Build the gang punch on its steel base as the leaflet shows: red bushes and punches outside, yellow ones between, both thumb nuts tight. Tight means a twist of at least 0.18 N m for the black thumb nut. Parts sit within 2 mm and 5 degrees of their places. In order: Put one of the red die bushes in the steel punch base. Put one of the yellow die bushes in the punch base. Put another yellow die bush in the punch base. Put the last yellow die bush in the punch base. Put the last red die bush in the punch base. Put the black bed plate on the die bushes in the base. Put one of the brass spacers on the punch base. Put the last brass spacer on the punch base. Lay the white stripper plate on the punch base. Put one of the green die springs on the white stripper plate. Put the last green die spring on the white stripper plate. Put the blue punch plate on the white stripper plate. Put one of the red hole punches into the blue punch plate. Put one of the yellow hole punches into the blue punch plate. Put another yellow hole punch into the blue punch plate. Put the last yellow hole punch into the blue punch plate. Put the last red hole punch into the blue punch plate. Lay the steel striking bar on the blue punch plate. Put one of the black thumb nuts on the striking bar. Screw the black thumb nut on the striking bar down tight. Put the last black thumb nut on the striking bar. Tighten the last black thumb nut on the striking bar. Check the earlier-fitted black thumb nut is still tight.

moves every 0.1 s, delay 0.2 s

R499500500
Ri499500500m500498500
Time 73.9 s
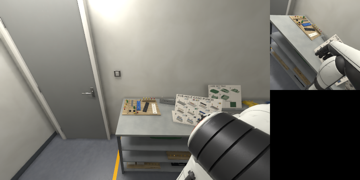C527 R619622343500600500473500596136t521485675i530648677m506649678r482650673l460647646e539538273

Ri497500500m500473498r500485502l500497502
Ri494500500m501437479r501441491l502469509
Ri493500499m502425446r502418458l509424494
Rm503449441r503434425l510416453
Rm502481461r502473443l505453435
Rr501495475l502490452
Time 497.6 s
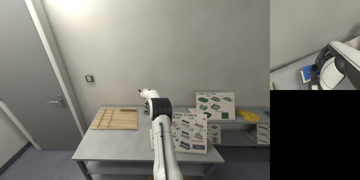C528 R541663467485597521582500557019t522539654i524596656m509563598r486558587l469557578e528566333

Rt501500500i500499500r500500503l501500502
Rr500500503
R500498499r500500503
R500494499t500502499i500497499m500500498r499500500l500500499
R500488499t500505498i501495498m500500495r500500496l501500496
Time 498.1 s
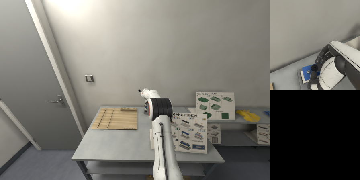C528 R541662467486597521582500557018t524539654i524596656m509562605r486557592l470555584e528566332

R504479498500496500500t500499500i500499500m500500501r500500501l500500501
R508475497500491500500
R513479497500486500500
R515488496500483501500t500499501
R516493496500482501500
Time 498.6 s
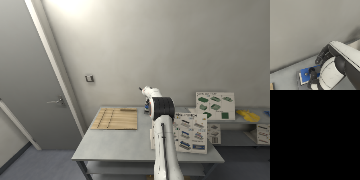C528 R543655466484597520578500562016t524540654i524594656m509561605r486557593l470555584e529563329

R517495496500482501500
R517496496500481500500
R517496496501482500500
R517497496501482501500
R517498496500482501500
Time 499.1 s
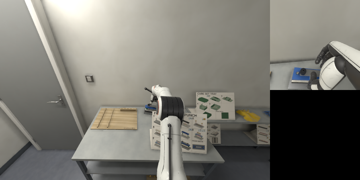C528 R551651464479597513553501585017t524539655i524594656m509561605r486557594l469555585e537561327

R516498496500482501500
R515499496501482502500
R516499497501481502500
R516500497500482501500
R515501496500482501500
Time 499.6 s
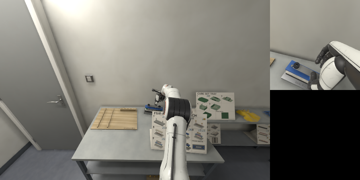C528 R559651462476597505521500598017t524539655i524594656m509561605r486557594l469555585e546564328

R515502495500482501500
R515504496500482501500
R515508496500483501500
R511516497500487501500
R506520497500493501500
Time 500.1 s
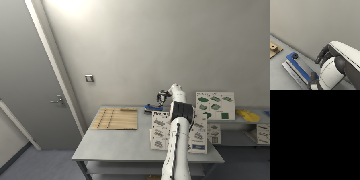C528 R568652460476597496486500599017t524539655i524594656m509561605r486557594l469555585e555575335

R501514498500497501500
hold
hold
R500503498
R500507498
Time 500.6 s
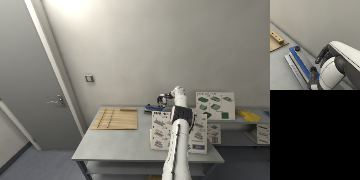C528 R571659459476597493472500596017t524539655i524594656m509561605r486557594l469555585e560584339

R500508498
R499506498
R499503498
R500500499
R500499499
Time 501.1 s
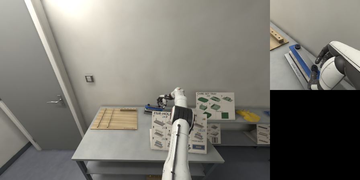C528 R571662459475597493472500596017t524539655i524594656m509561605r486557594l469555585e560584339

hold
hold
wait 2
Rt500503500i500498500
Rt500506500i500496501
Rt500505500i500495500
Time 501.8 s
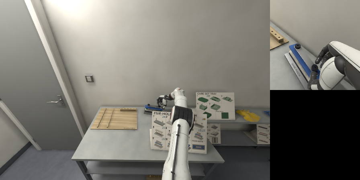C528 R571663459475597493472500596017t524539655i524594656m509561605r486557594l469555585e560584339

Ri500495500
Rt500501500i501495500
Rt500502500i501495500
Rt500498499i500499499
Rt501505497i501493496m500500498r500500498l501500498
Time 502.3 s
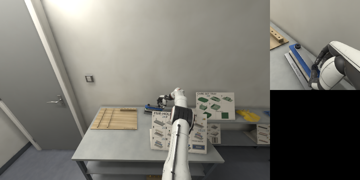C528 R571663459475597493472500596009t524545655i525588657m509561605r486557594l469555585e560584339

Rt502513494i503486493m500499495r500500496l501500496
Rt502518492i503482490r500500496
Ri503483491m500500495r500500496l501501496
Rt502519493i504481491m500500495r500500496l501501496
Rm500500496r500501496
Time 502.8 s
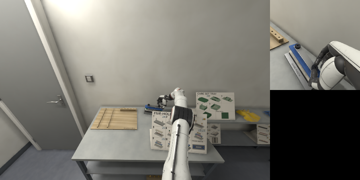C528 R571663459475597493473500596006t525546653i525586656m509561600r486557590l470556581e560584339

Rt502518492m500500496r500501496l500501497
Ri502481490m500500496r500501496l500501497
Rt501518491m500500496r500501496l500501497
Rm500501497r499501497l500501497
R499499499500501500500
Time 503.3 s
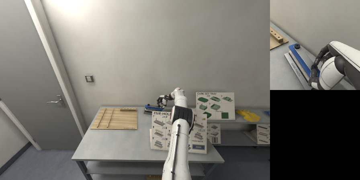C528 R571662459475597493473500596005t525546654i526585657m509561593r486558583l470558575e560584339

R499499499500505500500m500502498r499502498l500501498
R499499498500510500500
R500499497501514500500
R500499498501516500500
R500499498500517499500
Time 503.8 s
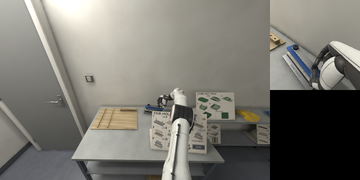C528 R571662459474597495483501599007t523547654i526586657m509563589r485560580l469559572e559581338

R500499498500517499500
R501499498500516499500
R501499498500514499500t509518493m500501499r500501499
hold
R501500499500503499500
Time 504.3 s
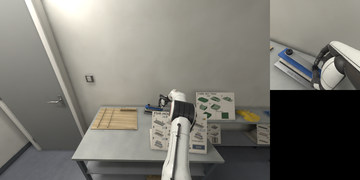C528 R571662459474596503513500599007t518547653i526586658m509563589r485560580l469559572e554570332

hold
Rt512518492i503480488
Rt509514495i502485492
Rt503505499i500495498
Rt499500500i499501500
Rt499498500i499502500
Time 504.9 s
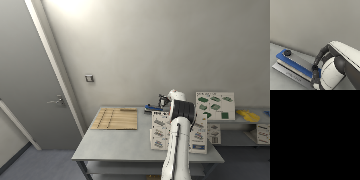C528 R571662459475597504516500599007t518547653i527586658m509564589r486561579l469559572e553569331

Rt499498500i499502500
Rt500497500i500502500
Rt501494500i500507499m500499503r500499502l500499502
Rt504495501i499507499m500499508
Rt505497501i499504499m500499508r500498508l501497507
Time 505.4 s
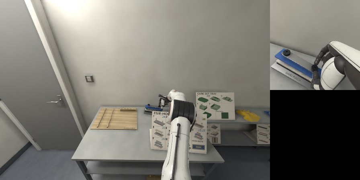C528 R571663459475597504517500598012t517543653i526589658m509564589r486561579l469559572e552569331

Ri499500500m500500509r500498506l501498505
Rt503500500m500499508l502497505
Rm500499507r500500503l501498504
Ri499499499r500500503
Rr500500503l501500502
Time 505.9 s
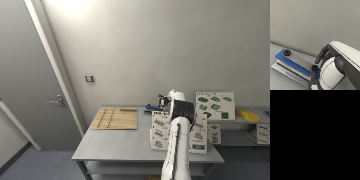C528 R571663459475597504517500598018t523539654i525594657m509562603r486558587l470555580e552569331

Rr500500503l501501502
R499497498t500497500i500503500r500500503
R499493498t499492502i499509502l500501502
R500486499r500499502
R499474498
R496464495500501498500t500498501
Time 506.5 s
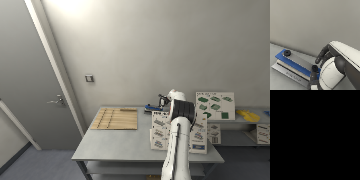C528 R571661459475597504517500598023t523536655i524598657m509562605r486558593l470555584e552568330

R488459486499502494500
R479460475497502491500
R472465467497503487500
R470476464496503485500
R475493471496502488500
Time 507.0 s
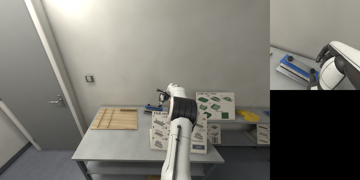C528 R567644454482598504520500598030t523530657i523602658m509562605r486557594l470555585e546558321

R484505481497501492500
R493507491
hold
R500500499
hold
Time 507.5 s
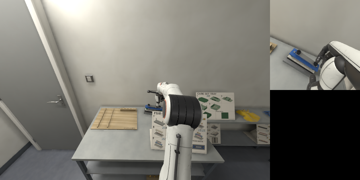C528 R557640441500600501524499597030t523530657i523602658m509562605r486557594l470555585e537548309

hold
hold
hold
hold
hold
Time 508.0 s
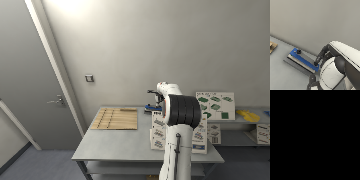C528 R557640441500600500524500597030t523530657i523602658m509562605r486557594l470555585e537548309

hold
hold
hold
hold
hold
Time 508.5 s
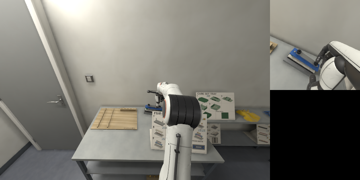C528 R557640441500600500524500597030t523530657i523602658m509562605r486557594l470555585e537548309

done
